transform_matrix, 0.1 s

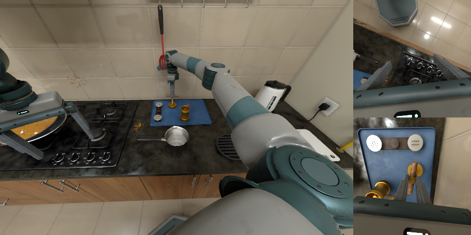R 783 -441 125, -1 2 -100, 78 -63 -2, 21. L 506 132 280, 0 0 -100, 0 100 0, 128. Head -33 43. Camera 126 -46 605, 61 -40 -69, -55 -84 0
right matrix: 0.632 0.775 -0.008 0.783 0.775 -0.632 0.016 -0.441 0.007 -0.017 -1.000 0.125; gripper: 0.021
left matrix: -1.000 0.000 -0.002 0.506 0.000 1.000 0.002 0.132 0.002 0.002 -1.000 0.280; gripper: 0.128
head: -0.580 0.752

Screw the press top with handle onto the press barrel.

right matrix: 0.638 0.770 -0.005 0.795 0.770 -0.638 0.001 -0.445 -0.002 -0.005 -1.000 0.124; gripper: 0.000
left matrix: -1.000 0.000 -0.003 0.506 0.000 1.000 0.002 0.132 0.003 0.002 -1.000 0.280
